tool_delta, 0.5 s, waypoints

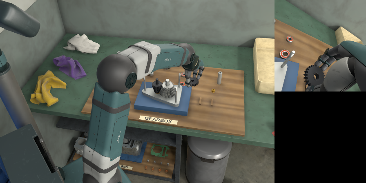R 174 793 931, -2 100 3, 64 -1 77, 45, tips 15 16 124, 24 75 126, 7 75 125. Base. Camera 930, -5 67 74, 100 7 0

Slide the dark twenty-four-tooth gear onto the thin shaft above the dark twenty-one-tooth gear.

R606438478502500476485t502513499i499492499m500496500 B500500500
